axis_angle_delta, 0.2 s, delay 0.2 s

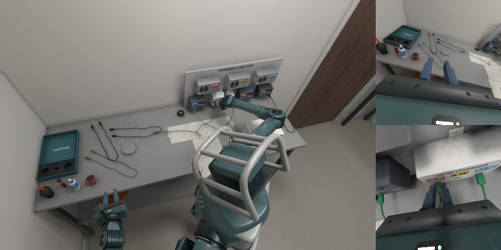R 289 -719 69, 40 -48 -79, -76 -65 1, 15. L 475 150 274, 64 -67 -38, -72 -70 1, 27. Base. Camera 88 312 1139, 23 -57 -79, -91 -42 3

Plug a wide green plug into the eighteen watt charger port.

right position: 0.1 -0.1 0.0; rotation: -0.75 -0.67 -0.03 1.4; gripper: 3.0
left position: 0.1 -0.2 0.0; rotation: 0.62 0.79 -0.02 0.2
base: 0.0 -0.1 0.0
